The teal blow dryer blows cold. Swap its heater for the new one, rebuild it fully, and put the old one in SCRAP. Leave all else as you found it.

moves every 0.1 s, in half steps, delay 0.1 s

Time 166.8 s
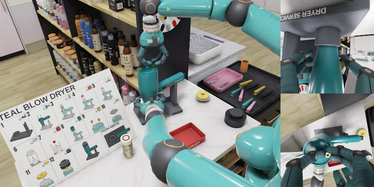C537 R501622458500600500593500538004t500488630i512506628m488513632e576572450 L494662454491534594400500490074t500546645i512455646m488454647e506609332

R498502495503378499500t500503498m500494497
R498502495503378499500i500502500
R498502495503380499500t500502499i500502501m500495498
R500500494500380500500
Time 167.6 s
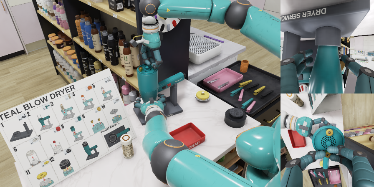C537 R501622455500600500443500582005t500488630i512508630m488513632e575574450 L494662454491534594400500490074t500546645i512455646m488454647e506609332

R505500498500388500500t500504498m500494497
R503500499500430500500
R502500501500474500500i500501500
Rt500503498
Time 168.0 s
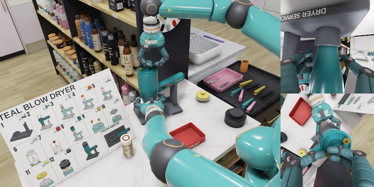C537 R502622455500600500402500522005t500488630i512507630m488513632e576574450 L494662454491534594400500490074t500546645i512455646m488454647e506609332

hold
Rt500502499m500496498
Rt500501499m500499499
R498500499500510500500t500499500m500501500
R497500501500552500500t500498500i500502500m500502500
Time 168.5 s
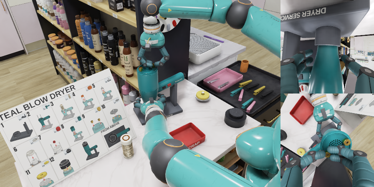C537 R502622455500600500402500521006t500487630i512508630m488513632e576574450 L494662454491534594400500490074t500546645i512455646m488454647e506609332

R495500502500594500500t500496500i500504500m500504500
R495502502499614502500t500496500i500504500m500504500
R495502502499620502500i500504500m500502500
R498500506497620501500i500504501m500500499
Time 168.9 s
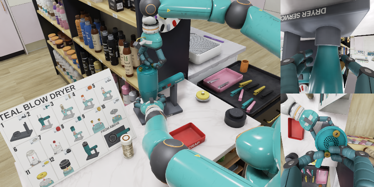C537 R501623455500600500437500578013t500483630i512512630m488517632e575574450 L494662454491534594400500490074t500546645i512455646m488454647e506609332

R498498506497620501500m500499499
R500500506498620499500t500500499m500499499e499490497
R500500506498620499500
R502500505499620502500t500501500m500499500
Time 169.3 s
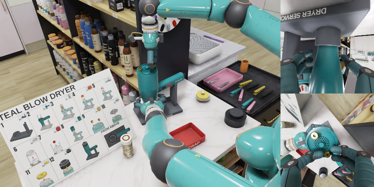C537 R501622457501600500522500598015t500483630i512515630m488516631e575573450 L494662454491534594400500490074t500546645i512455646m488454647e506609332

R503500503499620502500
R505500504497620501500
R505500504497620501500
R506500502498620499500
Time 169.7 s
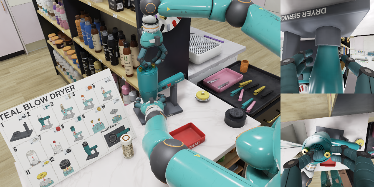C537 R501622458500600500590500544014t500484630i512515630m488516631e576573450 L494662454491534594400500490074t500546645i512455646m488454647e506609332

R506500500498620499500
R506500500500620500500
R505500498500620500500
R503500497497620501500e506490500
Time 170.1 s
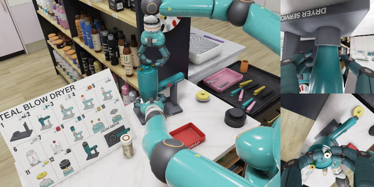C537 R503622458500600501591500458014t500484630i512515630m488515631e577572450 L494662454491534594400500490074t500546645i512455646m488454647e506609332

R504500495497620501500
R504500495497620501500
R502500494497620501500
R500500494498620499500
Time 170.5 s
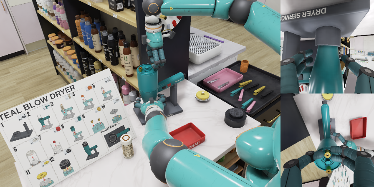C537 R503622457500600500524500403014t500484630i512515630m488515631e578570450 L494662454491534594400500490074t500546645i512455646m488454647e506609332

R500500494498620499500
R498500495500620500500
R497500497499620502500
R495500496497620501500
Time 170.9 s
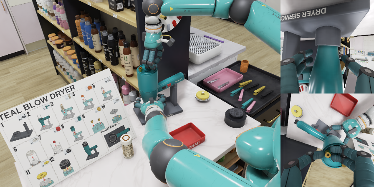C537 R503622456500600501440501420014t500484630i512515630m488515631e578570450 L494662454491534594400500490074t500546645i512455646m488454647e506609332

R495500496497612501500e495490496
R497500497498572499500
hold
R500502500500504500500
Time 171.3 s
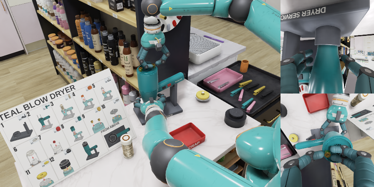C537 R503622455500600500404500473014t500484630i512515630m488515631e577568450 L494662454491534594400500490074t500546645i512455646m488454647e506609332

hold
hold
Rt500504500i500496500m500496500
R500498500500498500500t500505500i500495500m500495500
Rt500501500i500499500m500499500
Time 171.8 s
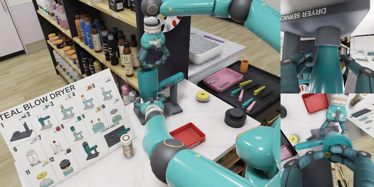C537 R502623455500600500404500473012t500485630i512514630m488515631e577568450 L494662454491534594400500490074t500546645i512455646m488454647e506609332

R502500501500490500500t500502498i500499499m500498498
R503502503500450500500
R505500504502406501500t500503498i500498499m500497498
R505500504503384499500
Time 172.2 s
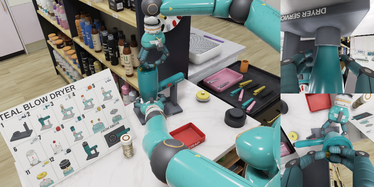C537 R503622455500600500409500458008t500487629i512512630m488513630e578569450 L494662454491534594400500490074t500546645i512455646m488454647e506609332

R503500503503380499500m500496499
R500500504501380498500t500504498i500498499
R501500507501380498500i500498499m500495498
R500500506503380499500t500505497i500498499
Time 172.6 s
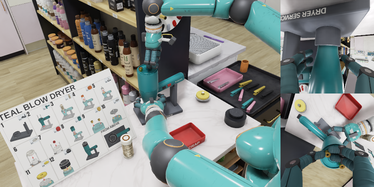C537 R503622456500600500474500404007t500487629i512510629m488513631e578570450 L494662454491534594400500490074t500546645i512455646m488454647e506609332

R498500506502380501500t500506497i500498499m500493497
R496500505502380501500i500498499
R496502505503380499500t500507496i500498499e499498497
R497502503503380499500i500498499m500491496
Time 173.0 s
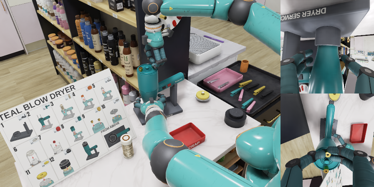C537 R503622457500600500558500419005t500488629i512508628m488513631e578572450 L494662454491534594400500490074t500546645i512455646m488454647e506609332

R495502502503380499500t500508495i500498499
R495502502503380499500
R494502500503380499500t500509495i500498500m500490496
R494502498501380498500
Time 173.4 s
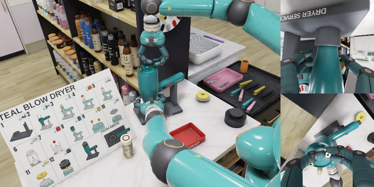C537 R502622458500600500600500495004t500488629i512506627m488513631e577572450 L494662454491534594400500490074t500546645i512455646m488454647e506609332

R494502498501380498500t500508495
R494502498502380501500t500507496i500501501m500491496
R497502497502380501500t500505497i500502501m500492497
R498502495503378499500t500503498i500503502m500493498
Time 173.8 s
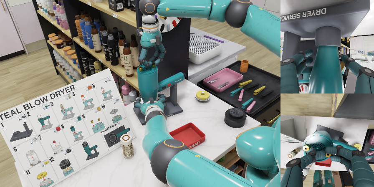C537 R501622457500600500567500574003t500489630i512504628m488514631e575573449 L494662454491534594400500490074t500546645i512455646m488454647e506609332

R499504493503378499500t500502498i500503501m500494497
R500504494501380498500i500503501
R502504494501380498500t500502499m500495498
R502502496500380500500t500504498i500499500m500494498
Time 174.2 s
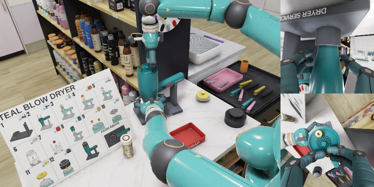C537 R501622456500600501484499599005t500488629i512508629m488513631e575574450 L494662454491534594400500490074t500546645i512455646m488454647e506609332

R503502497500380500500t500507496i500497498m500492496
R505502498503380499500t500510495i500495498m500490495e507496503
R505502498503388499500t500509495
R503502499500430500500i500498499
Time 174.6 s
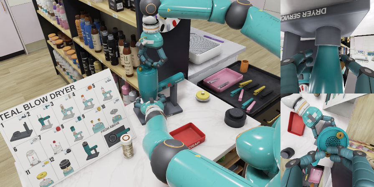C537 R501622455500600500413500549004t500488629i512506628m488513631e576574450 L494662454491534594400500490074t500546645i512455646m488454647e506609332

R502502501500474500500t500507496i500501500m500491496
R500504500t500505497i500502501m500492496
Rt500504498i500503502m500493497
Rt500503498i500502501m500495498
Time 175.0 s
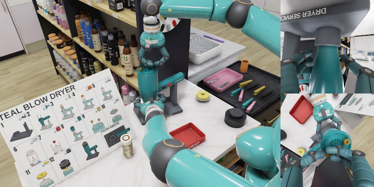C537 R502622455500600501402500520004t500488630i512505628m488513631e576574450 L494662454491534594400500490074t500546645i512455646m488454647e506609332

Rt500501500i500499500m500498500
R500502500498510499500t500499500i500499499m500501500
R497502501498550499500t500498500i500501499m500502500
R495502502497594501500t500496500i500503499m500504500
R495502502499616502500t500496500i500504500m500504500
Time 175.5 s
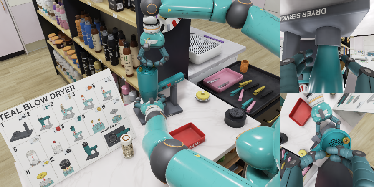C537 R502622455500600500406500535005t500487630i512506628m488514631e576574450 L494662454491534594400500490074t500546645i512455646m488454647e506609332

R496500505499620502500t500497500m500502500
R496500505497620501500i500505502m500499500
R498500506497620501500i500505502
R500500506498620499500i500505502m500499499
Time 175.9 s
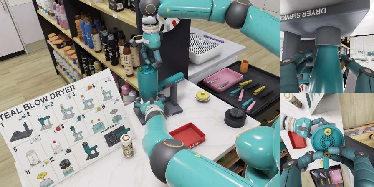C537 R501622456500600500467500594013t500483630i512510628m488517631e575574450 L494662454491534594400500490074t500546645i512455646m488454647e506609332

R500500506498620499500m500499499
R502500505499620502500i500502501e503490499
R503500503499620502500
R505498504497620501500t500501500
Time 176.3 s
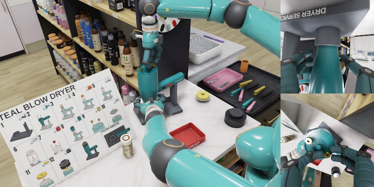C537 R501623457500600500543500590015t500483630i512514630m488516631e575573450 L494662454491534594400500490074t500546645i512455646m488454647e506609332

R505504504498620499500
R506502502498620499500
R506500500499620502500
R506500500499620502500
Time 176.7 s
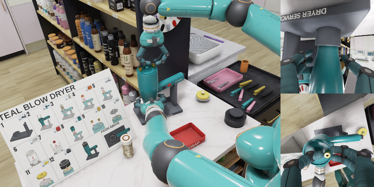C537 R502622458500600500599500513014t500484630i512515630m488516631e576572450 L494662454491534594400500490074t500546645i512455646m488454647e507609332

R507500499498620499500
R504500495497620501500
R504500495497620501500e506488500
R504500495497622501500
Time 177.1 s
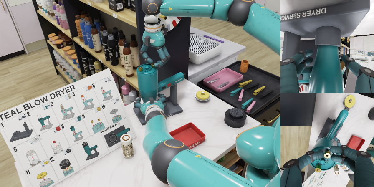C537 R503622457500600500572500431014t500484630i512515630m488516631e578572450 L494662454491534594400500490074t500546645i512455646m488454647e507609332

R502500494498622499500
R500502494498620499500
R498500495497620501500
R498498495499620502500
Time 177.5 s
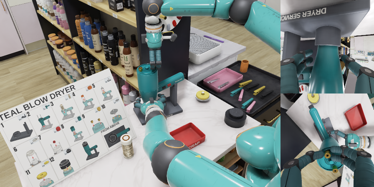C537 R504623456500600500491500400014t500484630i512515630m488516631e578570450 L494662454491534594400500490074t500546645i512455646m488454647e507609332

R498500495498620499500
R495500496497620501500
R494500498497612501500
R498500499500570500500
